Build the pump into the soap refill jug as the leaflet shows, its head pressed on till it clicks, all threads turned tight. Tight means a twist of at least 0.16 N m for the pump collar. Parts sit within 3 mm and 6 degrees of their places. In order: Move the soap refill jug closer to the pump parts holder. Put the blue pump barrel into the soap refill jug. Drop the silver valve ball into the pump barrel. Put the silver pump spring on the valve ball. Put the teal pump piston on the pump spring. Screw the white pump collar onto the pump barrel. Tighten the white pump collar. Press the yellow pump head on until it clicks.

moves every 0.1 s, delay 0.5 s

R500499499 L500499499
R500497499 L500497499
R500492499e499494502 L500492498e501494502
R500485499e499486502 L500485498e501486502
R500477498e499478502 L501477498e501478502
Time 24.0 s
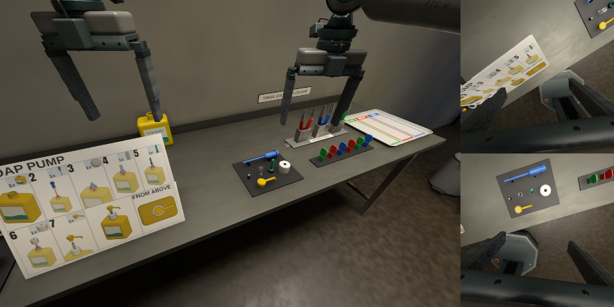C539 R553556356500600500600500495128e619503304 L444541335500600500600500495128e372490293

R500470498e498474501 L500470498e502474502
R500467498e498473501 L500467499e503473501
R500470499e498475501 L500470499e502474502
R500473499e499476502 L501473499e502475502
R500474499e499476502 L501474499e501475502
R500474499e499476502 L500474499e501475502
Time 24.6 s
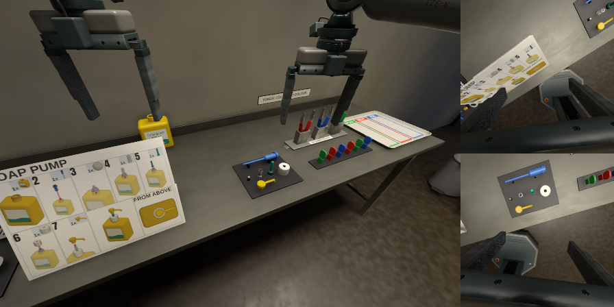C539 R553556356500600500600500495128e619502303 L444541335500600500600500495128e372490293

R500475498e499476502 L500475499e501475502
R501475498e499476502 L500474499e501475502
R501474499e499475501 L500473499e501475502
R501474499e499475502 L500474499e501475502
R500475499e499476502 L500475498e501475502
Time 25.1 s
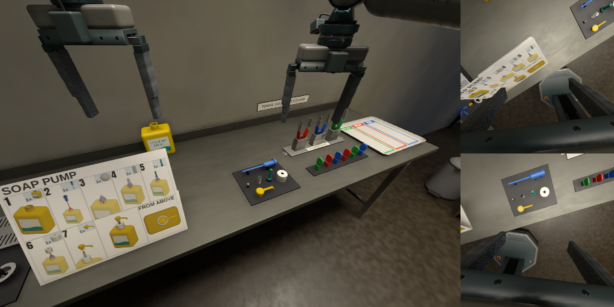C539 R553554356500600500600500495128e618502303 L444539335500600500600500495128e373490293

R500479498e500478502 L500479498e500477503
R500485499e500484502 L500486498e500483503
L501493499
R500497499
hold
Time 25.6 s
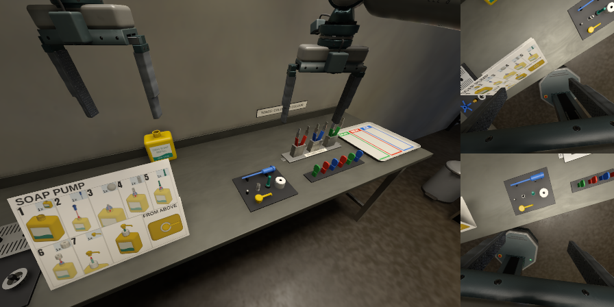C539 R553554356500600500600500495128e619502303 L444539335500600500600500495128e373490293

hold
hold
hold
B502495505
B507485515
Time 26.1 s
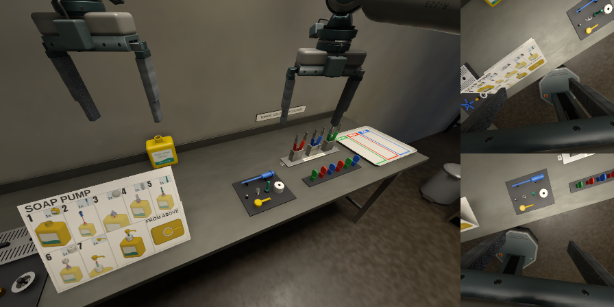C539 R553556356500600500600500495128e619503304 L444541335500600500600500495128e372490293

B513474527
L505499501 B519464537
B524456545
B527450552
B529447557
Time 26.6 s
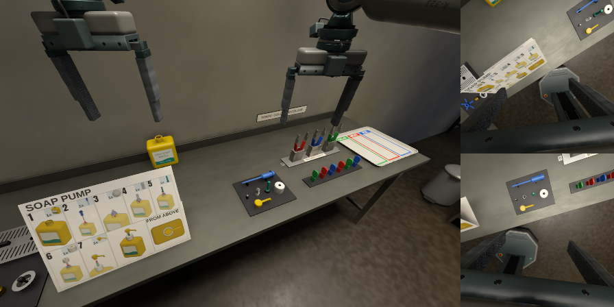C539 R553556356500600500600500495128e619503303 L444541335500600500600500495128e373490294

B530445559
B530446558
B528448555
B526453550
B522460543
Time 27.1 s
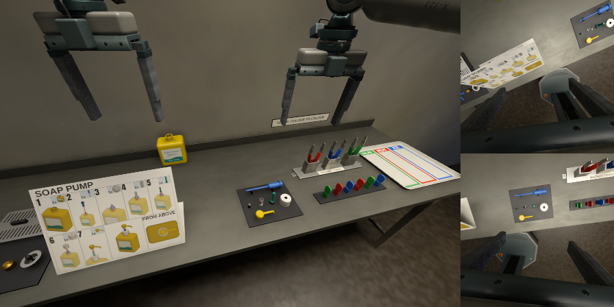C539 R554556356500600500600500495128e617503300 L444541335500600500600500495128e371490295

B517468533
B511478523
B505489512
hold
hold
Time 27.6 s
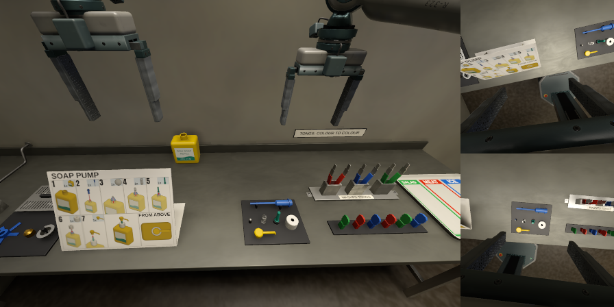C539 R553556356500600500600500495128e617503300 L444541335500600500600500495128e370490294

hold
hold
hold
hold
hold
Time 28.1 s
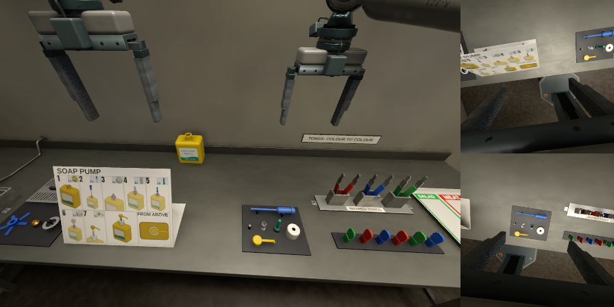C539 R553556356500600500600500495128e618502303 L444541335500600500600500495128e372490292

hold
hold
hold
hold
R501499499500500500460 L501500500500500500460
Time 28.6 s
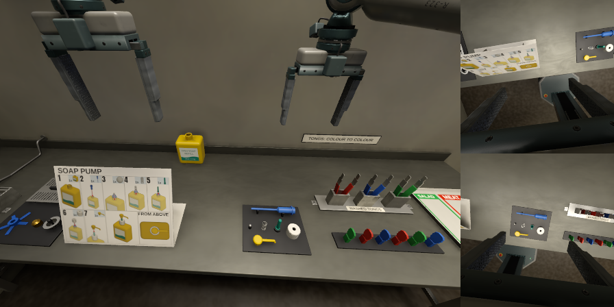C539 R553556356500600500600500495128e618503303 L444541335500600500600500495128e372490292

R500499499500500500460 L501504507501500500460
R500499498500500500460 L500509517502500500460
R500499498500500500466 L500518532504500500487
L500525546505500500500
L501530555506500500500e510514524
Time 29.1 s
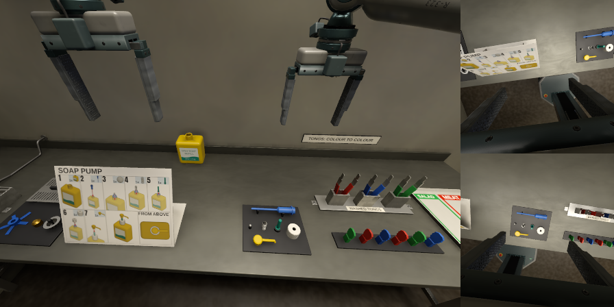C539 R553556356500600500600500495128e619503303 L444541335500600500600500495128e372490293

L501532559507500500500e512515525
L501532560508500500500e512516526
L501532561508500499500e513518527
L500533561508500499500e514519527
L500534562508500500500e516520527
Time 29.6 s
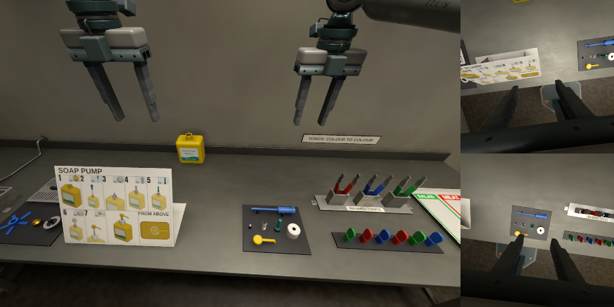C539 R553556356500600500600500495055e619503304 L444548348500600504600500495075e374493298

L500533562508500500500e518522528
L501533562508500500500e520522528
L501533562508500500500e520524528
L501532562508501500500e523524528
L501532562508501500500e525526528
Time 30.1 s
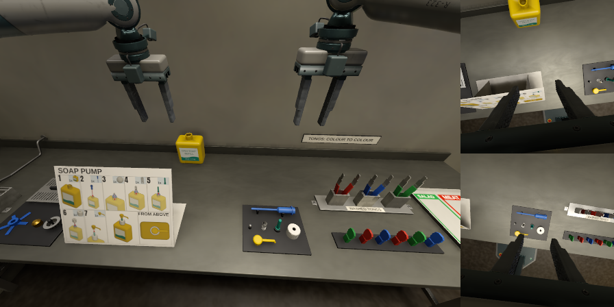C539 R553556356500600500600500495055e619502303 L445562374501599513600500495075e379500308

L501533562509500500500e526528527
R500499499 L501534561509500499500e527530527
L500536559509500499500
L500540555508500500500
L501545550508500500500
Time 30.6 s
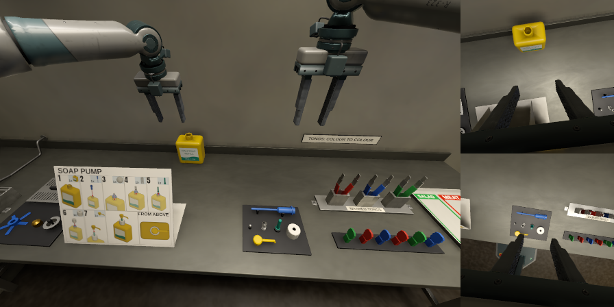C539 R553556356500600500600500495055e619502303 L445577401501597523600500494075e387510320

L501548544508500500500
L501549536508500500500e520537515
L501541525507500500500e516530512
L500530516506500500500e511521508
L501516508
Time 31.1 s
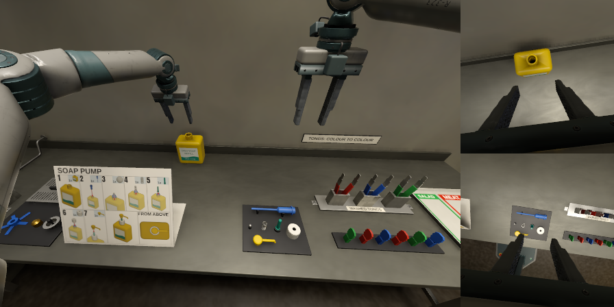C539 R553556356500600500600500495055e619502303 L446594427502594533600500494075e398522331

L500506502
hold
hold
L500499499
hold
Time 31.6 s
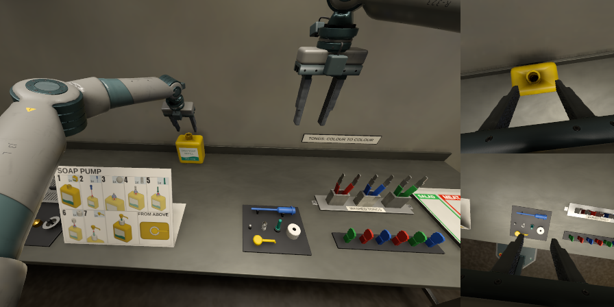C539 R553556355500600500600500495055e619502303 L446612440502591541600500494075e406536337

hold
hold
R500498497 L500498497
hold
hold
hold
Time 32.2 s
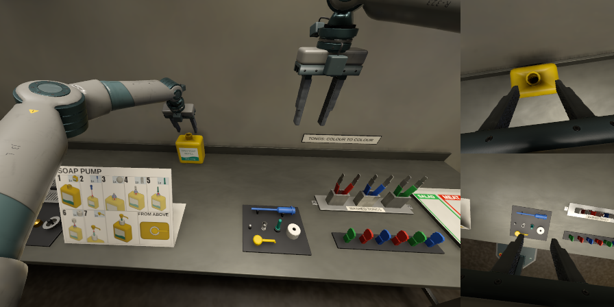C539 R553556356500600500600500495055e619502303 L446613441502591542600500494075e406537337

hold
L499504502
L498510506
L498517510
L497520513
L497522514
L497522514
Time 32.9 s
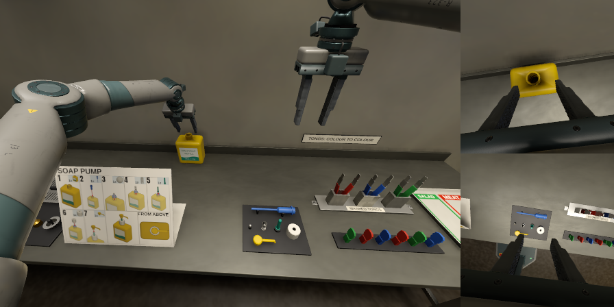C539 R553556355500600500600500495055e619502303 L446613441502591542600500494075e406537337

L497520512
R499499498 L498515509
L498509505
hold
hold
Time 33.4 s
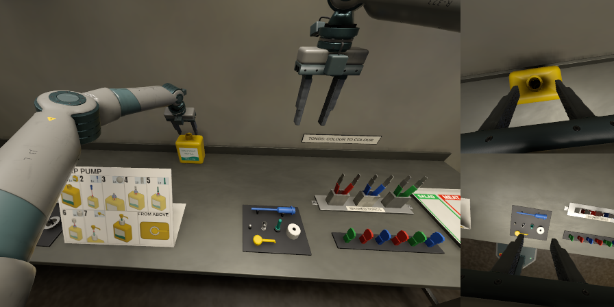C539 R553556355500600500600500495055e619502303 L445620446502591542600500494075e411544339

hold
hold
hold
hold
L499498497
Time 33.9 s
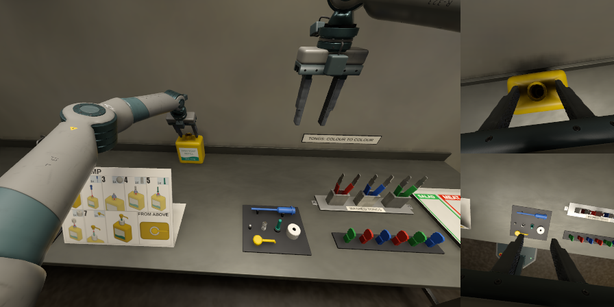C539 R553556355500600500600500495055e619502303 L445627450502591542600500494075e416550341

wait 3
L500499498500500500460
L500499498500500500460
L500499498500500500462
hold
hold
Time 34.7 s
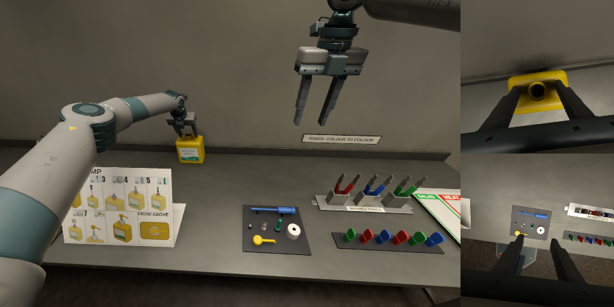C539 R553556355500600500600500495055e619502303 L444627450502591542600500494075e415550341

hold
L500497498
L501490498
L503482496
R500499498 L512475491
L523473485e500481499
L534479477e502478499
L540486474
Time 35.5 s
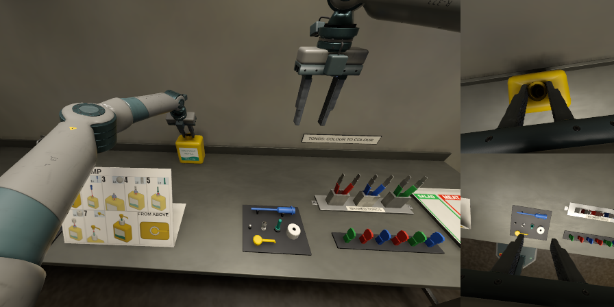C539 R553556355500600500600500495055e619502303 L444627450502591542600500494038e416550341

L544492473
L545496473
L545496473
L544496472e517491503
L544495472e518491502
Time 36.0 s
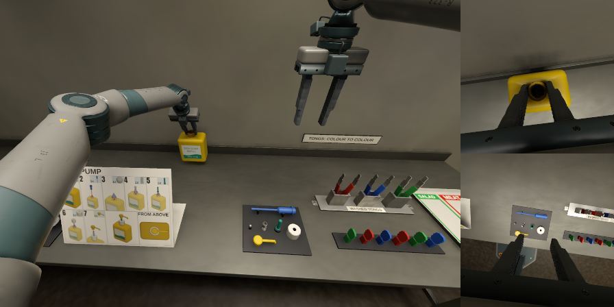C539 R553555355500600500600500495055e619502302 L451620446502591542600500494038e414543340

L545495472500500499500e522490503
L545496472
L544496473
L544497473
L544497473e527495502
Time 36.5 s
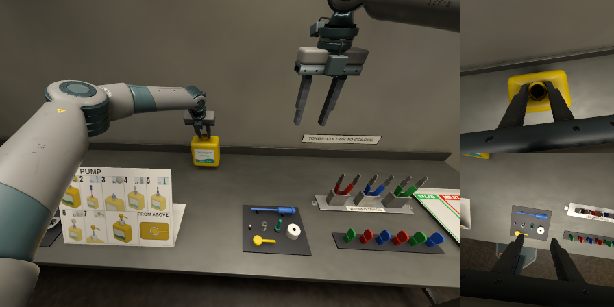C539 R553556355500600499600500495055e619502302 L470619434502591542600501494038e417537340

L544497473e531496503
L544497472e530497502
L544497472e530498501
L544497472e532499501
L544497473e534499500
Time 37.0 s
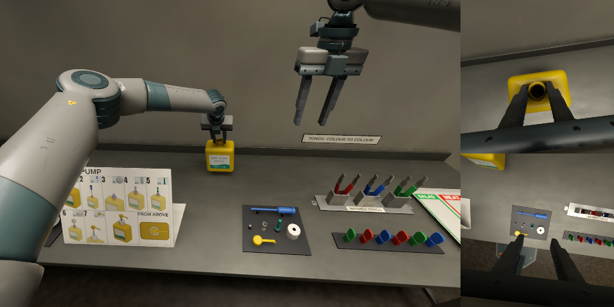C539 R553556355500600499600500495055e619502302 L489619423502591542600500494038e426533340

L544497473e535499499
L544497473e535500498
L543498473e536503498
L543498473e537503497
L543499473e536505496
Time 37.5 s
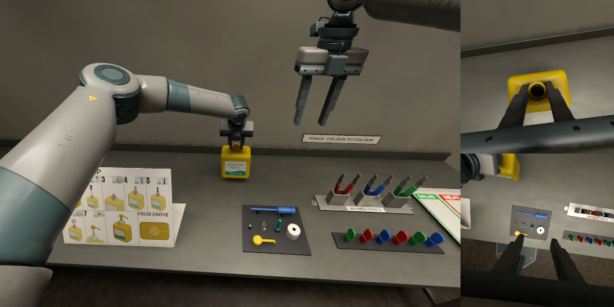C539 R553556355500600500600500495055e619502302 L509619412502591542600500495038e438530341

L537499476e533505496
L524499483e523505497
Le511502498
hold
hold
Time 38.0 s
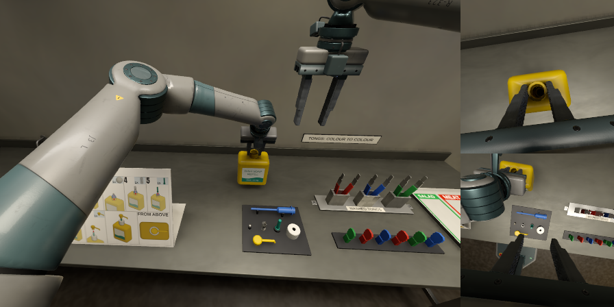C539 R553556355500600499600500495055e618502302 L528619401502591542600500494038e453529339

hold
hold
hold
L499502498
L499508498
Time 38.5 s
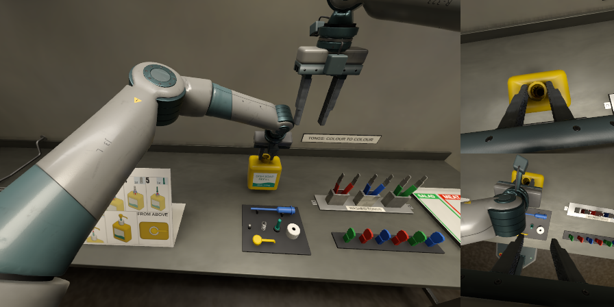C539 R553555355500600500600500495055e618502303 L538620395502591542600500494038e461529338

L498512498
L498512498
L498509498
L499506498
L499502498
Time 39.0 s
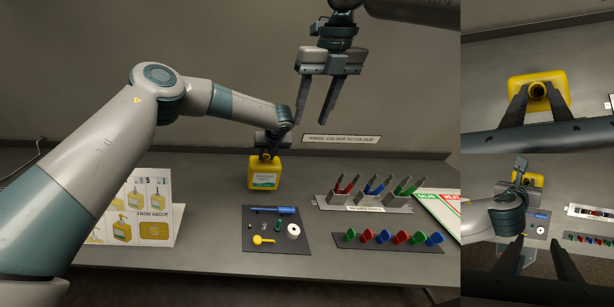C539 R553555355500600500600500495055e618502303 L538620395503591542600500494038e461530338

hold
hold
hold
L499497499
hold
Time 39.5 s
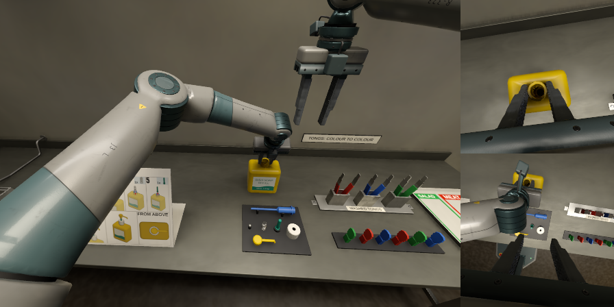C539 R553555355500600500600500495055e618502302 L538626395503591542600500494038e462533339

hold
hold
L499499499500500500537
hold
hold
hold
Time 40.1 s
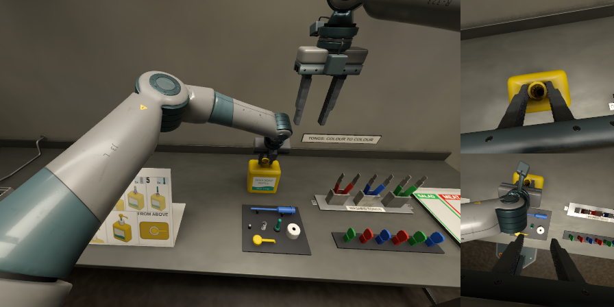C539 R553555355500600500600500495055e618502303 L539626395502591542600500494038e462534339

hold
hold
hold
L498492498
L498483498
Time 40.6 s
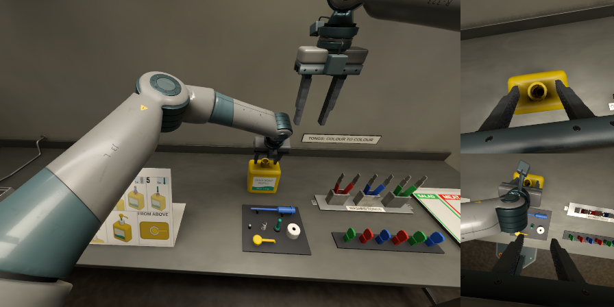C539 R553555355500600500600500495055e618502303 L539626395502591542600500494075e462534339

R501506498500503501500 L494467499
R504515498499508501500 L489453499e487475497
R509528497498514502500 L479445500e477467496
R512538497497519503500 L467444501e466465495
R514545497497522504500 L456448502e457468495
R515547497496523504500 L448452503e451472494
R515547497496523504500 L443458503500500500500e448476493
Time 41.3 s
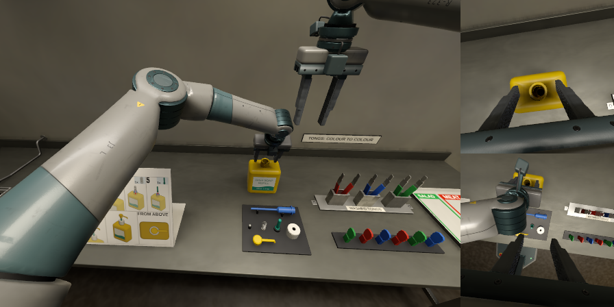C539 R553556355500600500600500494055e618502303 L538622395502591542600500494075e461531339

R515547497496523504500 L441462503e447480492
R515547497496523504500 L439467503e446484490
R515547497497523504500 L437471503e446488489
R515548497497523504500 L434476503e445492488
R515547498497523504500 L432481503e445496486
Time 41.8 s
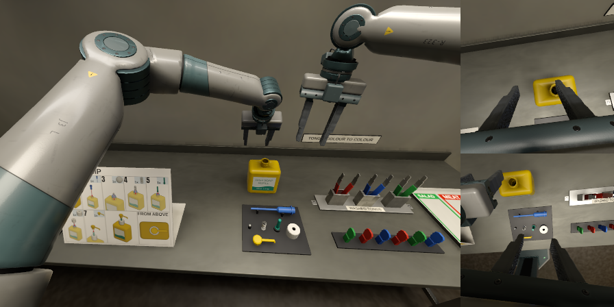C539 R559572355494600496594504467055e626511301 L524599396502591542600500494075e445516337

R515547498496523505500 L431485503e446499485
R515547498496523505500 L431487504e447502483
R514547498496523504500 L431488504e449503482
R513548498497523504500 L431489503e452505481
R511547499497523504500 L432490503e454507480
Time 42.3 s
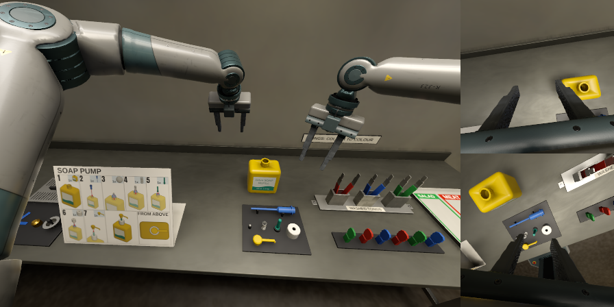C539 R566594354486599494577507436055e635522298 L498585399503590543600500494075e420508332

R509547499497523504500 L436490503e459507480
R505547499496523504500 L447491503
R502548500497524504500 L461493502
R498548500497524504500 L477496501
R495547500497523504500e499520504
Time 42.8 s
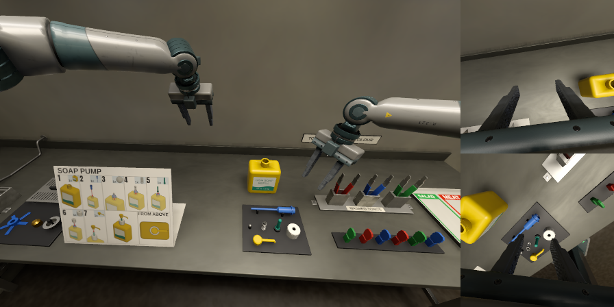C539 R572615353477597494550506413055e642534294 L468580401503590542600500494075e396508324

R493541500497519504500 L497498499
R493532500498515503500
R495519500499510502500
R497509499
hold
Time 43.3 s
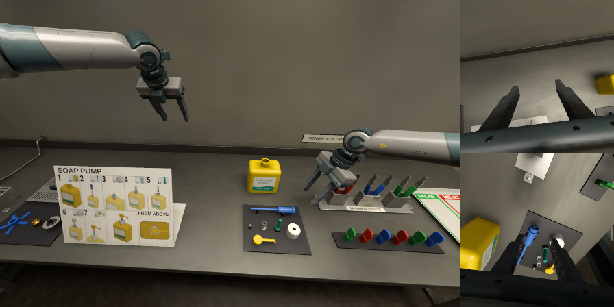C539 R575636354470595498516503401055e646544292 L447576403503591542600500494075e382510317

hold
hold
hold
hold
L500500499
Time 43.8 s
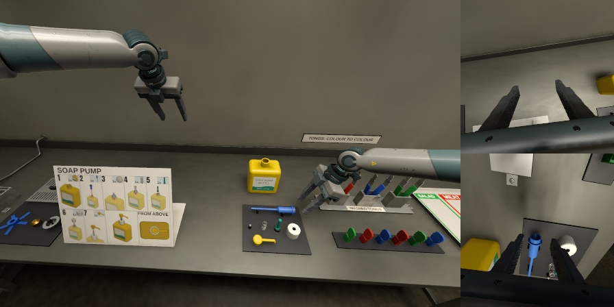C539 R572649354466594502494500400055e645550293 L446576403503591542600500494075e382510316

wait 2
L499499499
hold
L499499499
hold
R499501499
R496508499
R494515500
R491522500
R490524500
R491523500
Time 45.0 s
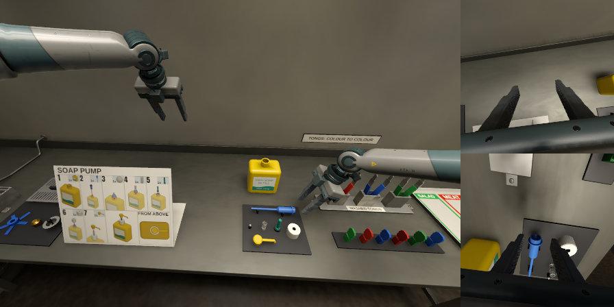C539 R572650354466594502494500400055e645550293 L446576403502591542600500494075e382510316

R493518500
hold
hold
hold
R500499499500500500463
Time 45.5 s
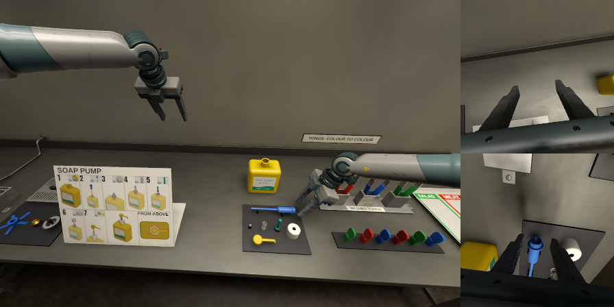C539 R570656355466594502494500400055e643553296 L446576403502591542600500494075e382510316

hold
hold
hold
hold
hold
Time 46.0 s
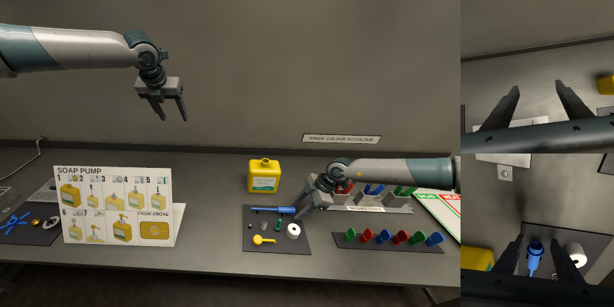C539 R568661355466594502494500400055e641556298 L446576403502591542600500494075e382510316

hold
R499492499
R499484499
R500475499502497498500
R500471499505493497500e501481499 Le502502503
R501469499508488495500
R501468500510485493500
R501468501511483492500
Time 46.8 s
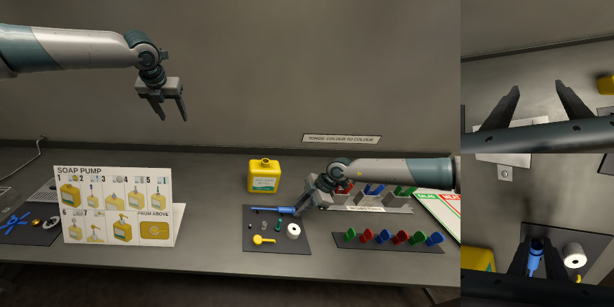C539 R568661355466594502494500400026e641556298 L446576403502591542600500494075e382510316

R501468501511482492500
R502468501511482493500
R501467501511482493500
R501467501511482492500
R500467502512481492500e500481496
